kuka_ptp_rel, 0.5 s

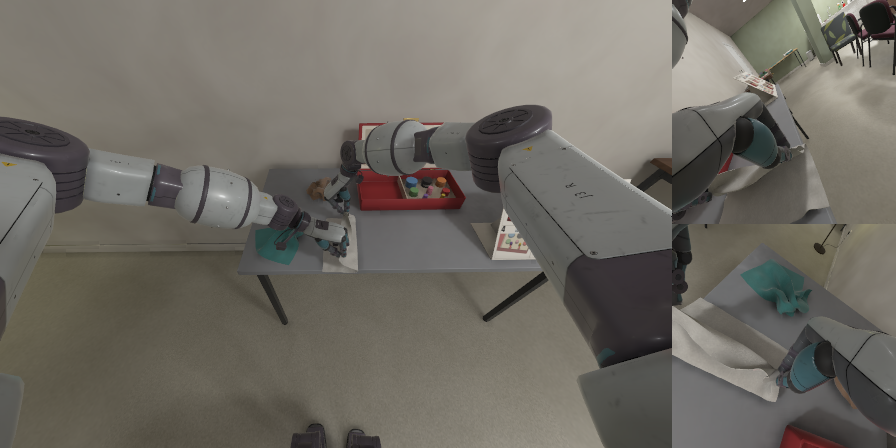R joints 98 14 -120 58 122 -52 -57, 790 -30 86, -1 -33 -94, 3 94 -33, 0, tips 20 47 154, 25 66 156, 9 55 79. L joints 99 36 -127 99 -8 20 75, 571 -15 91, 0 -32 -95, 2 95 -32, 0, tips 21 -49 154, 25 -66 156, 9 -56 79. Torso joints 554. Base. Head 0 48. Camera 126 1 733, 67 0 -74, 0 -100 0

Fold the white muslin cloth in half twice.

R: PTP_REL {A1 -4.10, A2 -4.75, A3 1.20, A4 -6.26, A5 -6.28, A6 -2.67, A7 3.12}
L: PTP_REL {A1 -10.03, A2 3.28, A3 7.26, A4 -5.39, A5 0.95, A6 6.17, A7 -8.04}
